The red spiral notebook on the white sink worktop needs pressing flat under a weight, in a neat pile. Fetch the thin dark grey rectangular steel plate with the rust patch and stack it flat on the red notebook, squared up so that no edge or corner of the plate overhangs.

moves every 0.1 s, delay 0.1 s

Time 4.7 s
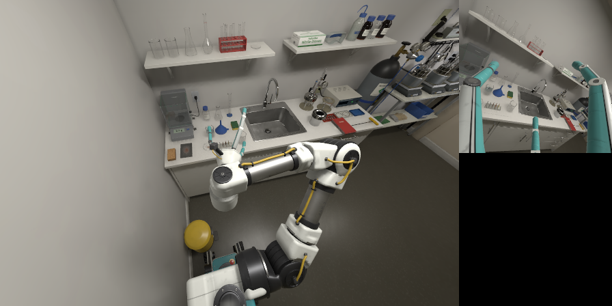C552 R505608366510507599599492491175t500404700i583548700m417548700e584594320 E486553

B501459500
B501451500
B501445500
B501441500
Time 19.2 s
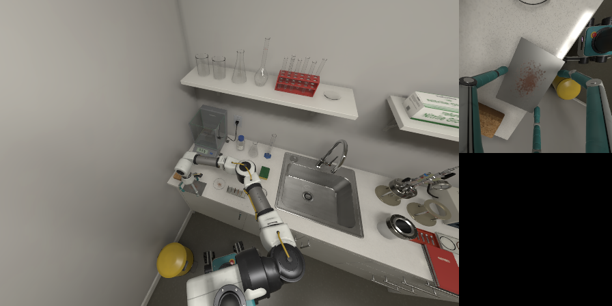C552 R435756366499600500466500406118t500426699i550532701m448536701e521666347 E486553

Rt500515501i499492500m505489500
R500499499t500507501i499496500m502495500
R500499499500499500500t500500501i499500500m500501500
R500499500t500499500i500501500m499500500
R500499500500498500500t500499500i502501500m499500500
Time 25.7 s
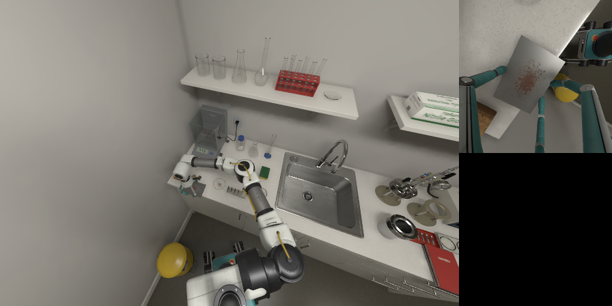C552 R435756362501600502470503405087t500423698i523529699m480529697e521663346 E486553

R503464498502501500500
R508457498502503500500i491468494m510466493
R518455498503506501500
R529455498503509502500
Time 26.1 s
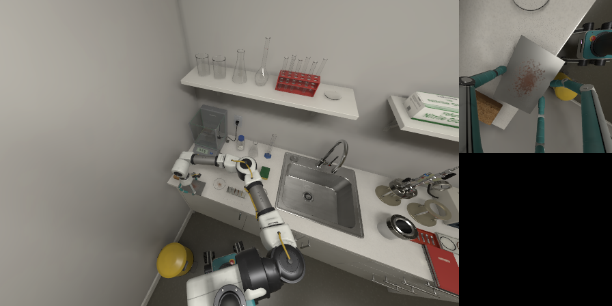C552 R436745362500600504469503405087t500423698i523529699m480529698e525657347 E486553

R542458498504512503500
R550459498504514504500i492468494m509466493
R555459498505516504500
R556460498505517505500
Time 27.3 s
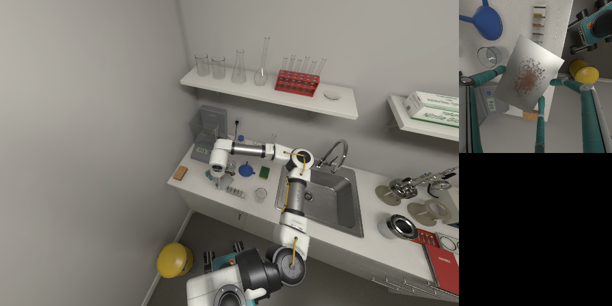C552 R484710362490598520426506433087t500422698i525527699m481528698e579638342 E486553

R551463497505515503500
R545467497504514503500i493468494m504464494
R533474497503510502500
R522481498502507501500
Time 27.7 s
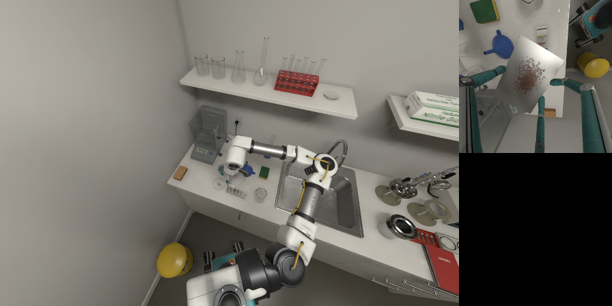C552 R501699362489596527415505447087t500422698i525527699m481528697e596635333 E486553

R511488498i493468494m502464494
R504492498501502499500
hold
Ri494468494m501463494
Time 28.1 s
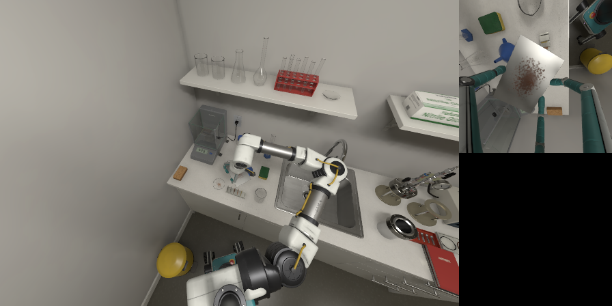C552 R506695362489595529412504453087t500422698i526527699m481528697e601635329 E486553

hold
hold
B499499499
B498495497
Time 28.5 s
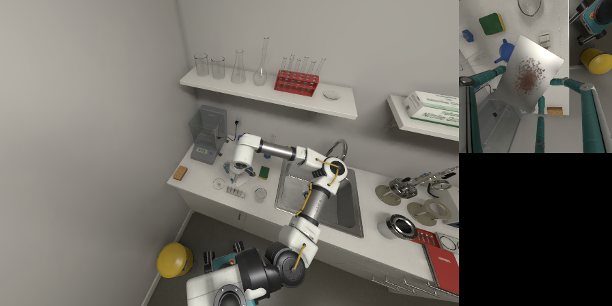C552 R507695362490595529412505453087t500422698i526527699m481528697e601635329 E486553

B496489495
B493482492
Ri494467494m500463495 B490476489
B487471485
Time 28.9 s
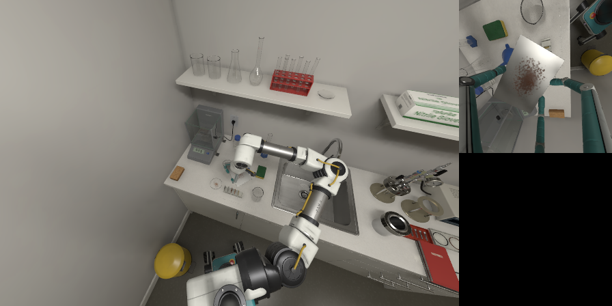C552 R509695363490595529412505453087t500422698i526527699m481528697e605635329 E486553

B485466483
B483462481
B481458478
B479454475
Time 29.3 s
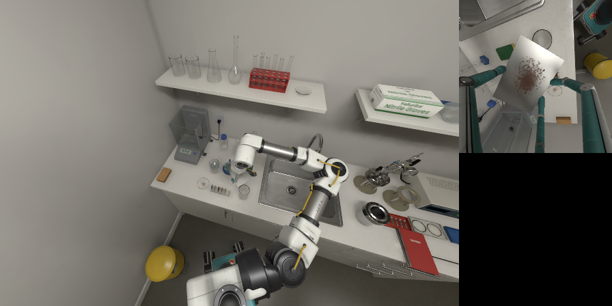C552 R508695362490595529412505453087t500422698i526527699m481528698e601635330 E486553

R500496497 B477450474
B476446472
Ri493466494m499463495 B474443471
B473440469
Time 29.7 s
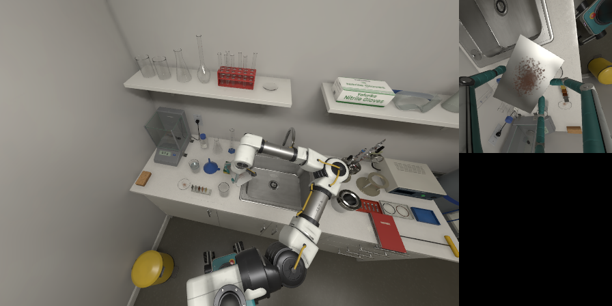C552 R508695362490595529412504453087t500422698i526527699m481528698e604635328 E486553

B471438468
B471436467
B470435467
B470435466
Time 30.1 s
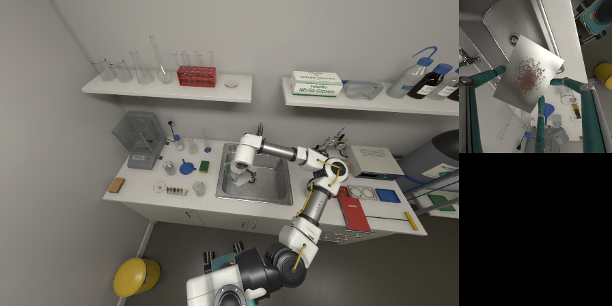C552 R508695362489595529412504453087t500422698i526527699m481528698e602635328 E486553

B470435466
B470435466
B471436467
B472437468
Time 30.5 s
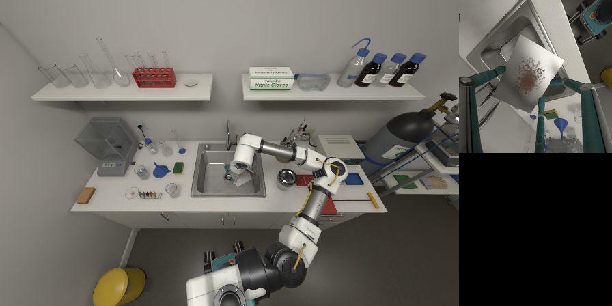C552 R507695362489595529412504453087t500422698i526527699m481528698e596635330 E486553

B472439469
B473442470
B475445471
Ri492466493m498464495 B476448473
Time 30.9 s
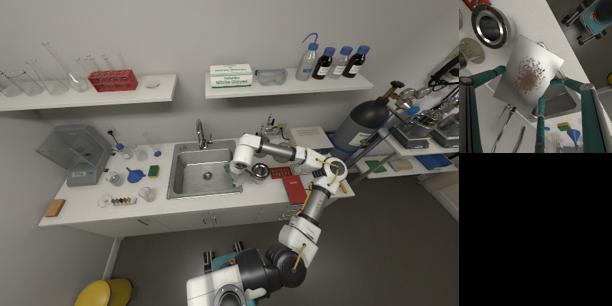C552 R506695362489595529412504453087t500422698i526527699m481528698e595635330 E486553

B478451475
B480455477
B482460479
B484465482
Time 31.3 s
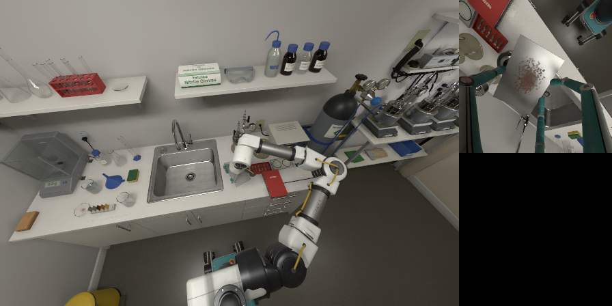C552 R506695362489595529412504453087t500422698i526527699m480528698e596634330 E486553

B487470484
B490475487
B492481490
B494486493
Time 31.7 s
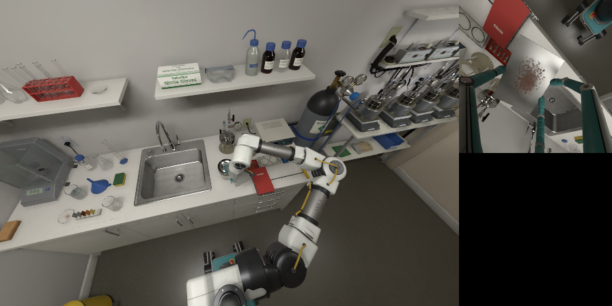C552 R505695362489595529412504453087t500422698i526527699m480528698e598634329 E486553

B496492496
hold
hold
hold
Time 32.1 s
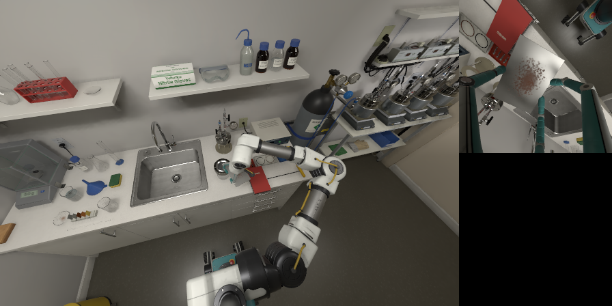C552 R505695362489595529412504453087t500422698i526527699m480528698e598634329 E486553

hold
hold
hold
hold
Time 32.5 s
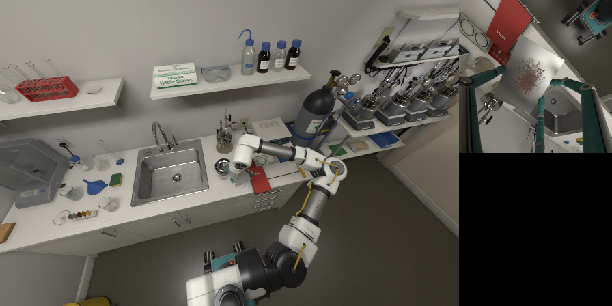C552 R507695362490595529412505453087t500422698i525527699m480528698e601635329 E486553

hold
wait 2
R502498499t501549499i491466493m497464495
R506501501500501499500
R514507505499503499500
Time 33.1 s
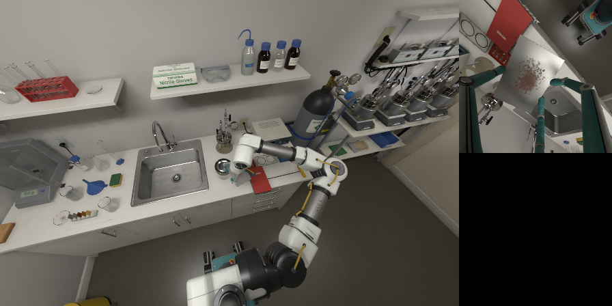C552 R507695362490595529412505453087t500422698i525527699m480528698e601635329 E486553

R521513509499504498500
R530520513498506498500
R537525516497507497500
R543530519496508497500
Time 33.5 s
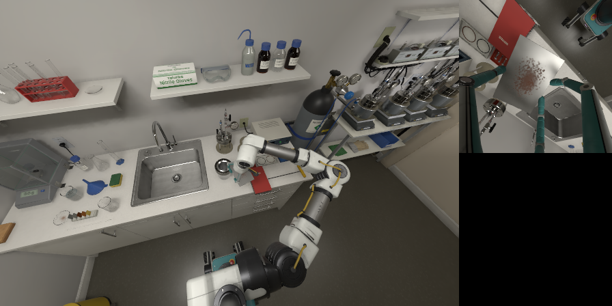C552 R513700365491596527410504456087t500422698i525527699m480528698e605638326 E486553

R545532520497508497500
R545533520496508497500
R543533519496508497500e518515484
R539533518495508497500e515514487
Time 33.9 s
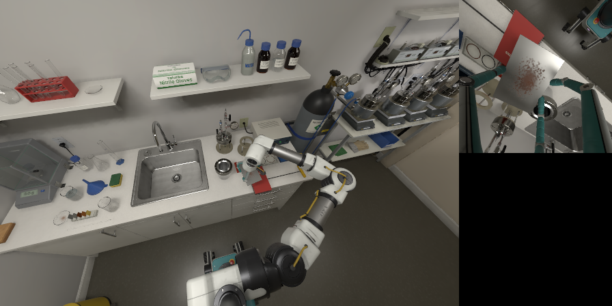C552 R530713373496597522406504466087t500422698i525527699m480528698e614646320 E486553

R534534516494507498500e510513491
R527535513493506498500e504512497
R521535510492506498500e500510501
R516535508491505499500e497510504
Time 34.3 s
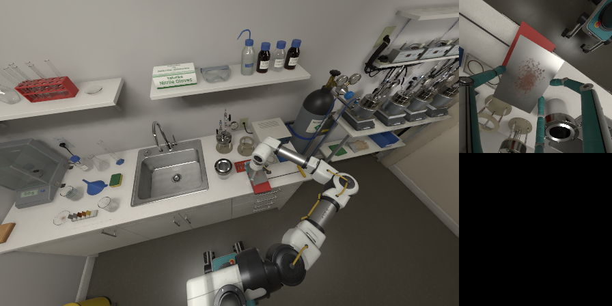C552 R540724378499599516404503472087t500422698i525527699m479528698e615649318 E486553

R512533506491505499500
R510529505492504499500
R508523504494503500500
R506516502496503500500
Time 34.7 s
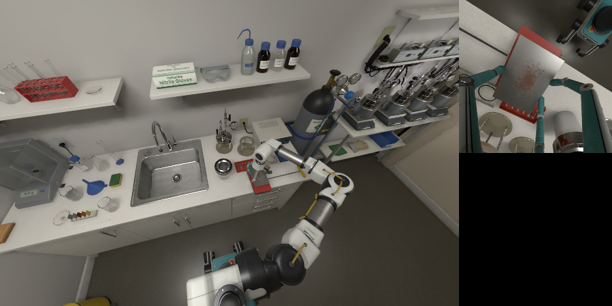C552 R546738380500600504403501478087t500421698i525527699m479528698e613653320 E486553

R504509501497502499500
hold
hold
R499497498
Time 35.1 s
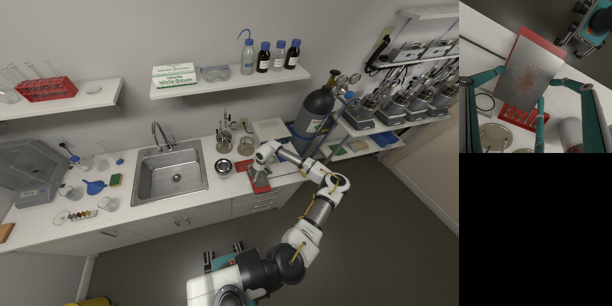C552 R547742381499600501402499480087t500421698i524527699m479528698e612654321 E486553

R499496498
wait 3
R499495498
R499494498
hold
hold
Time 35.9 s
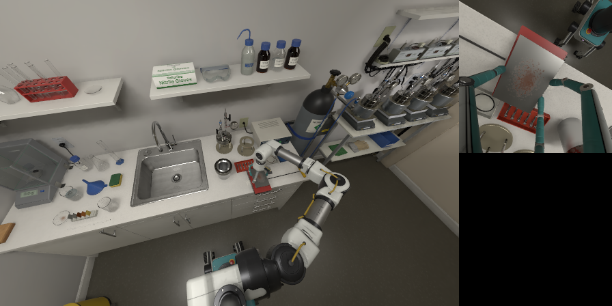C552 R547742381499600501402500480087t500421698i524527699m479528698e612654321 E486553

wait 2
R499498499
R499501499500499500500
R499505499
R499508499
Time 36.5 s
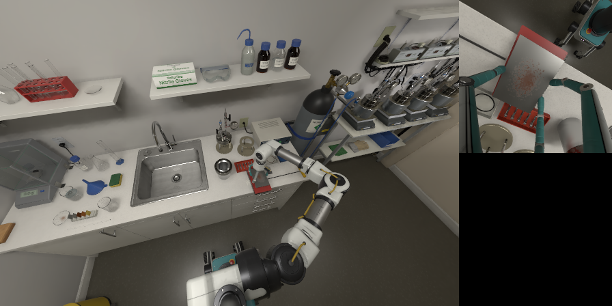C552 R547743381499600500402499479087t500421698i524527699m479528698e612655321 E486553

R499508500500499499500
R499508499
R499507499
R499505498
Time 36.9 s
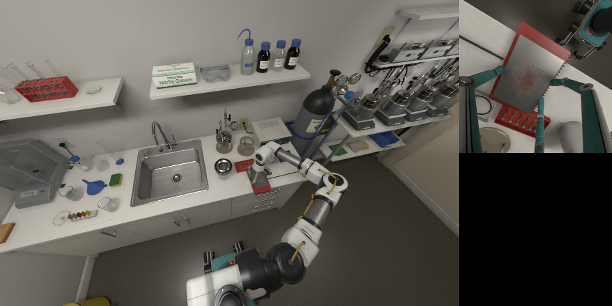C552 R547747381499600500402499478087t500421698i524527698m479528698e612656322 E486553

R499503498
R499500498t501550500m499465495
hold
hold
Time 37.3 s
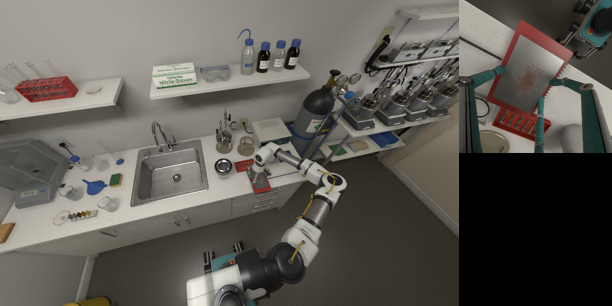C552 R547749381499600500402499478087t500421698i524527698m479527697e612657322 E486553

R499501499500500500500t501526502i494486498m500483499
R499500499t500501500i500500501m500500501
R500499499t500499500i501501500m499501500
R499498499t500499500i502501500m498501500
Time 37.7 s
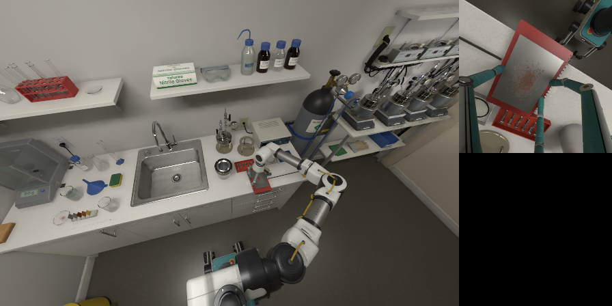C552 R547749382498600500402498478090t500418697i524528698m479528698e612657322 E486553

R499497498t500500501i503501500m497501500
R499496498t500499500i504501500m496501500
Rt500495501i515502501m485502501
R500497499t500490501i524505501m475504501
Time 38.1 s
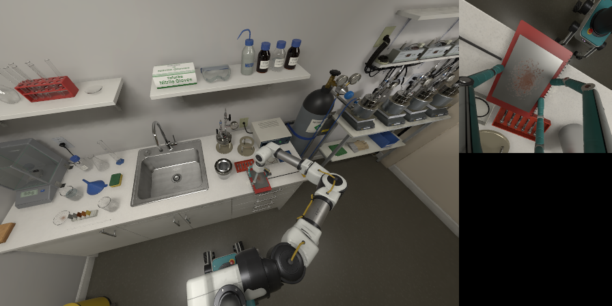C552 R547749381499600500402499478095t500416698i528529698m475529698e612657322 E486553

Rt500488501i531509500m468508501
Rt500492501i529511500m468511501
R500498499i521508500m477509500
R501498499i511504500
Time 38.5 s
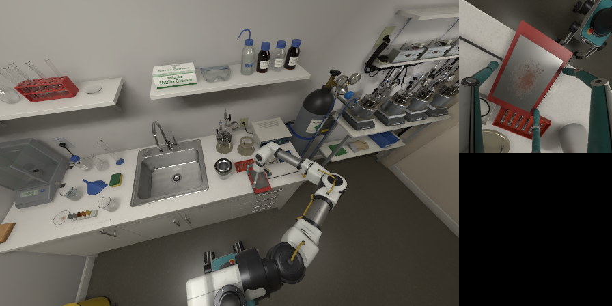C552 R548748382499600500402499478158t500403699i568541700m432541700e612657322 E486553

Rt500501500
R501498499
R501498499m499500500
R501498499t500501500
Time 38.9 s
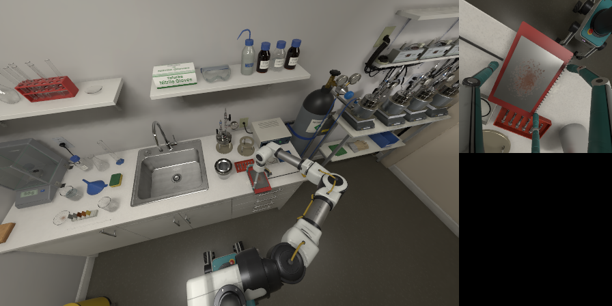C552 R548748382499600500402499478162t500404699i572542700m428542699e612657322 E486553

R501495499t500502500
R500492499t500503500
R500485499t500504500
R499477497501500500500t500504500
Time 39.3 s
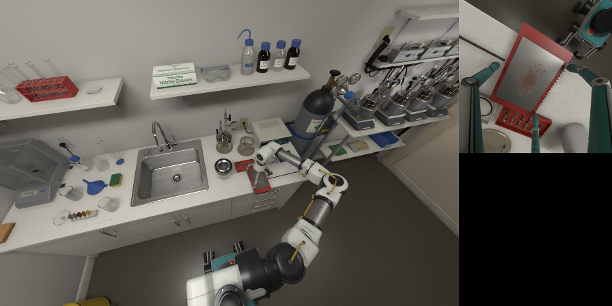C552 R549746382499600500402499478160t500408699i572542700m427542699e613656321 E486553

R499467494504500500500t500504500
R499458489507500499500t500504500e514486485
R499449482512500499500t500504500e520484476
R499443477516500499500t500504500e526485469
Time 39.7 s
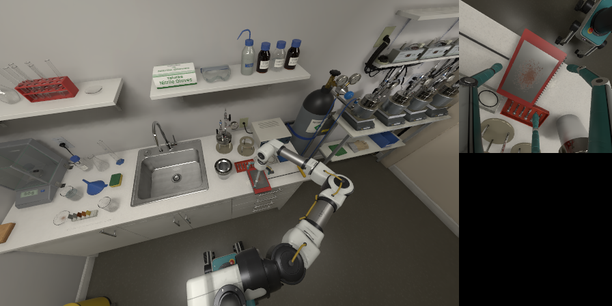C552 R549737380499600505402500478157t500413700i572542700m427542699e615654319 E486553

R499444474518500500500e526490466
R499448475517500500500e523491468
R499460480513500500500e517494475
R499472486509500500500e512497482
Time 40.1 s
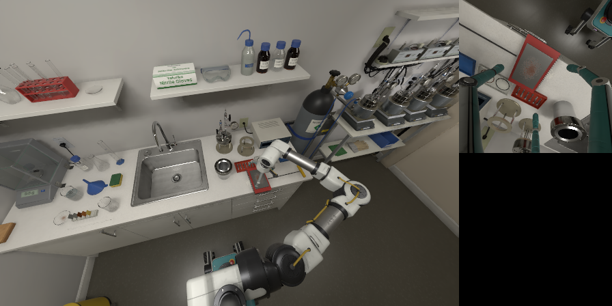C552 R548719374499597525402505479155t500416700i572542700m427542699e623650310 E486553

R499484492505500500500
hold
hold
hold
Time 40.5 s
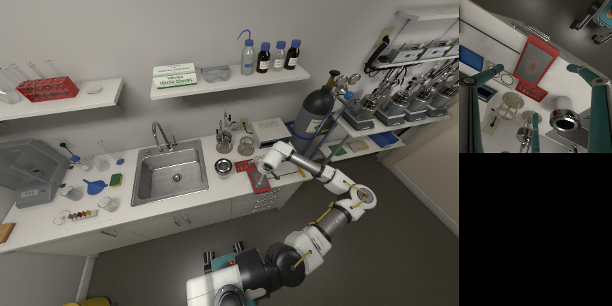C552 R548714372499595531402506479155t500416700i572542700m427542699e625649306 E486553

hold
hold
hold
R499499499
